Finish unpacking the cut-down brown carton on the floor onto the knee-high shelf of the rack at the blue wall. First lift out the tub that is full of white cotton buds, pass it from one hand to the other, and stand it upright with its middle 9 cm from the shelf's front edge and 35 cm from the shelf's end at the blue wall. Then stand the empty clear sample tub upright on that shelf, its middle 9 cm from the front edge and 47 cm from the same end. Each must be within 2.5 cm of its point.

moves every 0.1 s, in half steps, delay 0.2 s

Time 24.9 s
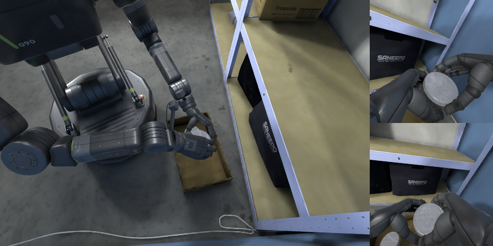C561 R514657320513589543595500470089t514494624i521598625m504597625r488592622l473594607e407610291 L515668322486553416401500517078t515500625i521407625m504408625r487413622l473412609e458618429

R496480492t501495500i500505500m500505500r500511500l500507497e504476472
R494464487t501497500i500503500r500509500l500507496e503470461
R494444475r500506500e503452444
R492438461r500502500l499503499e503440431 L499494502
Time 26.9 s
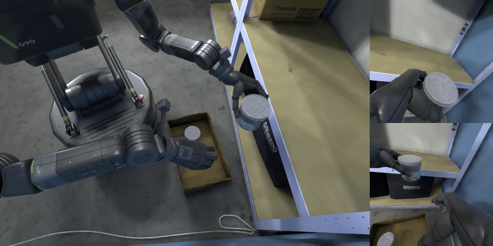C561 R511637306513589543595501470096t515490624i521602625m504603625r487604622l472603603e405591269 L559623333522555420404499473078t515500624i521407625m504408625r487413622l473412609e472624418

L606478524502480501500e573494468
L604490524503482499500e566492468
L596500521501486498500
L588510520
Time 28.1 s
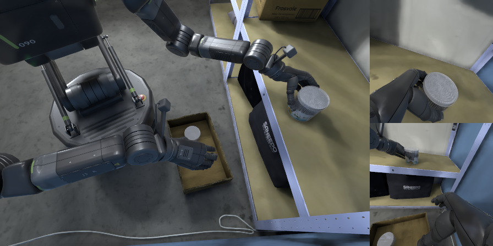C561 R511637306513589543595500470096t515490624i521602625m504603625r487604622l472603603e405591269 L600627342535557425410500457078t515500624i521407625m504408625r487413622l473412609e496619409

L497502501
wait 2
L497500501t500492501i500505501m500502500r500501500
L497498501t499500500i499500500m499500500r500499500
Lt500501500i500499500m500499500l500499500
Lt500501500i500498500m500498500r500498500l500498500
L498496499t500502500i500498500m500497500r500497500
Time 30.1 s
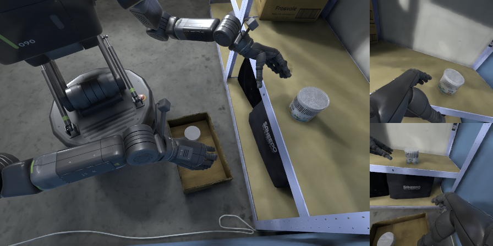C561 R511637306513589543595500470096t515490624i521602625m504603625r487604622l472603603e405591269 L571620363533559426408501460096t515509624i521398625m504397626r487397622l472398604e470616432

L397550515509514503500e408470533
L404566507510516501500e422462534
L415576502510516501500e439458534
L422584498512518502500
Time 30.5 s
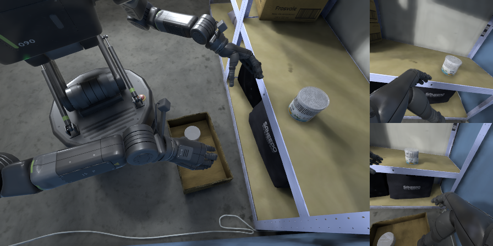C561 R511637306513589543595501470096t515490624i521602625m504603625r487604622l472603603e405591269 L551629366525564428405502469096t515509624i521398625m504397626r487397622l472398604e452609440

L429590496512518502500
L436598497512518502500
L440600496512518502500
L446602498512518502500
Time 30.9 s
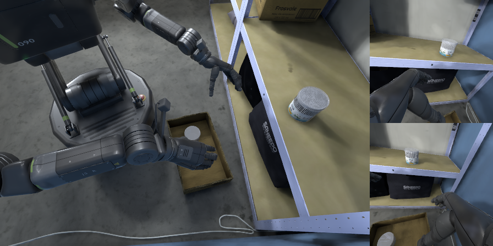C561 R511637306513589543595501470096t515490624i521602625m504603625r487604622l472603603e405591269 L537646365516570430402503480096t515509624i521398625m504397626r487397622l472398604e443604442

L449604499512518502500
L454606499512518502500
L456606499512516502500
L459606503512516502500
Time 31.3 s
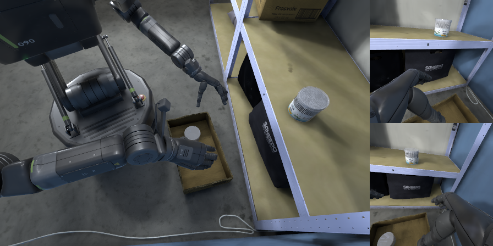C561 R511637306513589543595500470096t515490624i521602625m504603625r487604622l472603603e405590269 L527667365507576435400503492096t515509624i521398625m504397626r487397622l472398604e442605442

L460606505512514502500
L461606508512514502500
L463608508510514501500
L466608512509514503500
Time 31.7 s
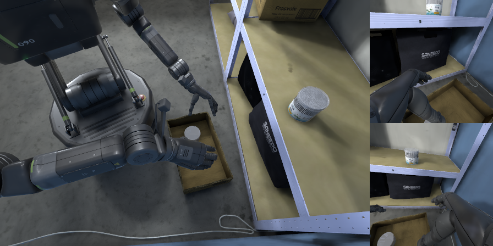C561 R511637306513589543595500470096t515490624i521602625m504603625r487604622l472603603e405590269 L518691366499581441400501503096t515509624i521398625m504397626r487397622l472398604e444609438

L468604512508512503500
L472594514508508503500
L477582511504504499500
L484566509
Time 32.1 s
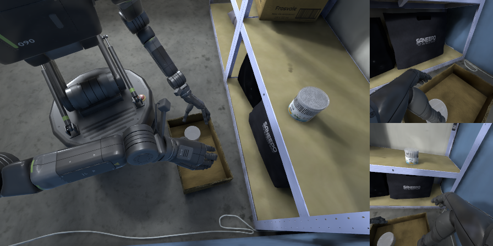C561 R511637306513589543595501470096t515490624i521602625m504603625r487604622l472603603e405590269 L513709368494583445401500510096t515509624i521398625m504397626r487397622l472398604e450614433

L489554507
L494530504
hold
hold
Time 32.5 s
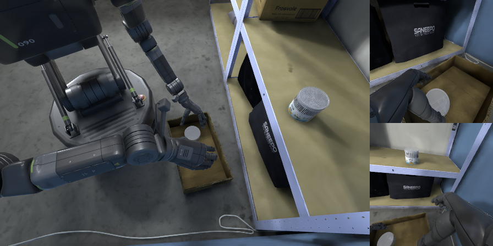C561 R511637306513589543595500470096t515490624i521602625m504603625r487604622l472603603e405590269 L510720370494584445401500511096t515509624i521398625m504397626r487397622l472398604e452619427

hold
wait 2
L501516490t500502500i500498499m500498500r500498500l500498499
L503536480t500503499i500496499m500497500r500496500
L502554475l500498499
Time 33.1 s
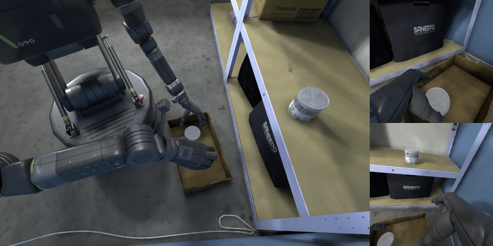C561 R511637306513589543595500470096t515490624i521602625m504603625r487604622l472603603e405590269 L510720370494584446401500511096t515509624i521398625m504397626r487397622l472398604e453619427

L502560484
L499554491
L501542498
L499522502
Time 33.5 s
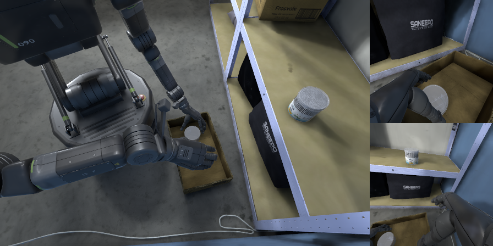C561 R511637306513589543595501470096t515490624i521602625m504603625r487604622l472603603e405591269 L511731366494584445401500511096t515512623i521396625m504394626r487393622l472396602e459625416

L500508500
hold
L500498500
hold
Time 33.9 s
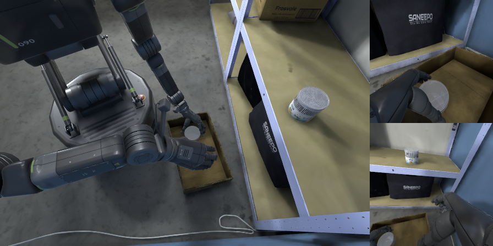C561 R511637306513589543595500470096t515490624i521602625m504603625r487604622l472603603e405590269 L511735366494584445401500511096t515512623i521396625m504394626r487393622l472396602e461626412

hold
Lt500491502i500505501m500504500r500505500l500503502
Li500505501
Lt500493501i500503500m500504500r500504500l500503502
Lt500500501i500496499m500504500r500504500l500504502
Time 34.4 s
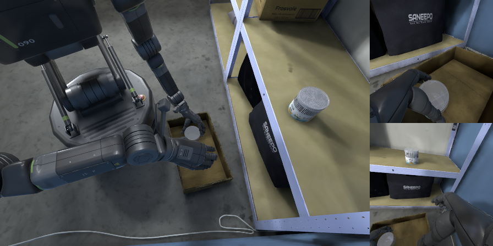C561 R511637306513589543595500470096t515490624i521602625m504603625r487604622l472603603e405590269 L511735366494584446401500510094t515508624i521401626m504397626r487397622l472398604e461626412

Lm500504500r500504500
Li500496499m500504500r500504500l500504502
Lm500505500r500504500l500505502
Lt500501500r500504500l500505502
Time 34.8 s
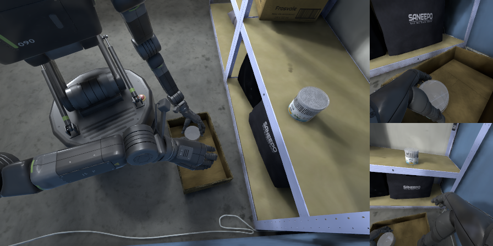C561 R511637306513589543595501470096t515490624i521602625m504603625r487604622l472603603e405591269 L511735366494584446401500510093t515508624i521397625m504402625r487402622l472404607e461626412

Lm500505500r500504500
Lt500496501i500501500m500499500r500501500l500497499
Lt500490502i500504501m500499500
Lt500486503i500505502m500501500
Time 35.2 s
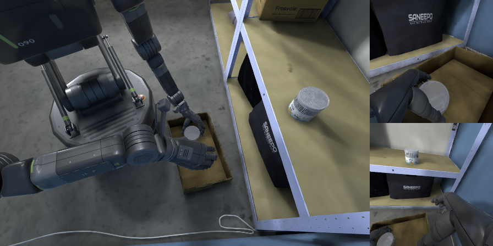C561 R511637306513589543595501470096t515490624i521602625m504603625r487604622l472603603e405590269 L511735366494584446401500510093t515509624i521397625m504405625r488406622l472407608e461627412

L500488500t500490502m500504500
L500472500i499505501m500508500
L499452502
L498434499t500491501i499503501m501506500
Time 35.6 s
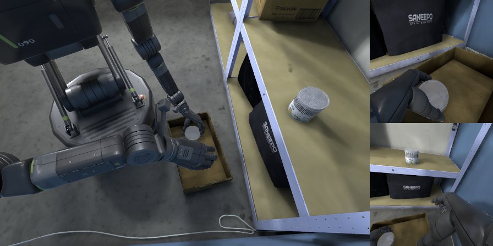C561 R511637306513589543595501470096t515490624i521602625m504603625r487604622l472603603e405590269 L511733366494584446401500511088t515504625i521400626m503403625r488405622l472404607e460626414

L498426499i500501500m501504500
L500422500
L500426500
L500436500
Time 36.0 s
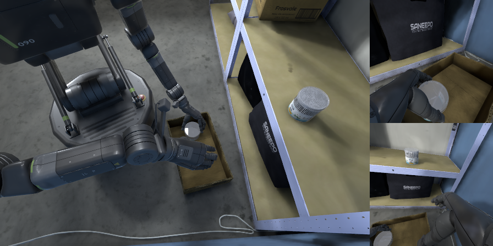C561 R511637306513589543595500470096t515490624i521602625m504603625r487604622l472603603e405590269 L511721366494584446401500510087t515505625i521402626m503404625r488405622l472404607e452620425

L499454497
L500474500
L500490500
hold
